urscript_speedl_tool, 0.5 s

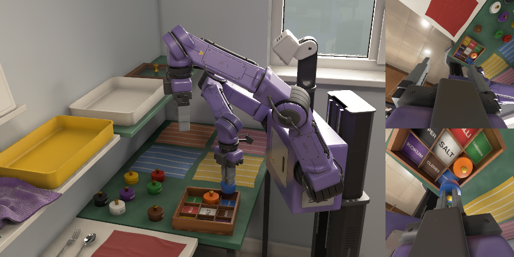R 98 819 1371, 0 100 0, -67 0 75, 15. L -45 478 1128, 0 100 0, -11 0 99, 94. Base. Camera 1709, -1 41 91, 100 3 0

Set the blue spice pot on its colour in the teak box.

speedl(in_tool([0.004, -0.006, 0.021, 0.00, 0.00, 0.00]), a=5) # right
rq_move(255) # right
speedl(in_tool([0.000, 0.000, 0.000, 0.00, 0.00, 0.00]), a=5) # left
rq_move(0) # left
set_base([0.000, 0.000, 0.000])
